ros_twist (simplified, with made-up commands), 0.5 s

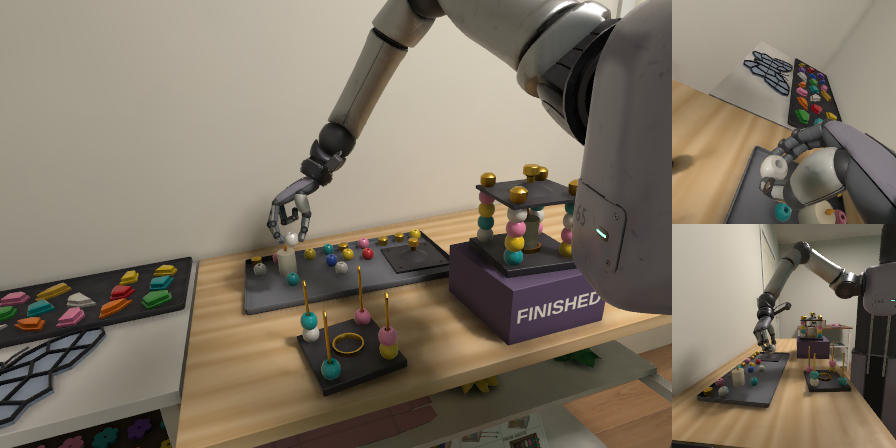R 497 -320 963, -5 33 -94, 99 16 0, 21, tips 13 23 104, 20 57 105, 6 57 105, -8 34 50. Base. Camera 255 316 1239, 22 -91 -36, -98 -20 -9

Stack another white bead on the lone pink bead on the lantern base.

twist: {linear: {x: -0.195, y: 0.108, z: 0.015}, angular: {x: 0.01, y: 0.00, z: 0.46}}
gripper: {position: 0.007}
thumb: {thumb_x: 0.001, thumb_y: 0.002, thumb_z: -0.002}
index: {index_x: 0.000, index_y: 0.000, index_z: 0.000}
middle: {middle_x: 0.000, middle_y: 0.000, middle_z: 0.000}
ring: {ring_x: 0.000, ring_y: 0.002, ring_z: -0.003}
cmd_vel: {linear: {x: 0.000, y: 0.000}, angular: {z: 0.000}}
